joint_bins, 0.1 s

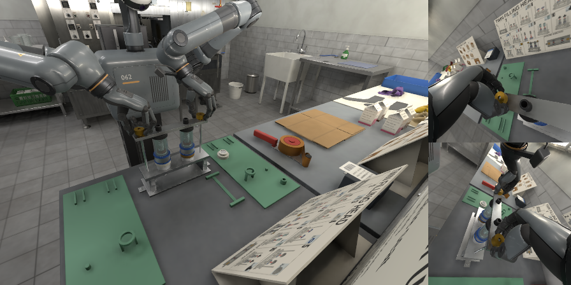R joints 130 103 -122 135 -54 47 150, 356 -104 238, 1 -1 -100, 33 94 0, 28, tips 17 22 124, 25 68 125, 6 64 125, -13 40 66. L joints 131 67 -99 134 -83 94 -53, 356 107 238, -1 0 -100, -73 -68 0, 25, tips 17 -24 124, 25 -66 124, 6 -64 125, -13 -40 67. Torso joints 586. Base. Camera 891 -210 527, -68 49 -55, 56 83 4

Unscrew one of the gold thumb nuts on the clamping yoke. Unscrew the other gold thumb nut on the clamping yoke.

128 128 128 128 128 128 128 29 129 136 126 127 124 127 128 124 127 128 128 126 128 128 128 128 128 128 128 18 128 122 126 128 132 127 128 131 127 128 128 126 128 128 128 128
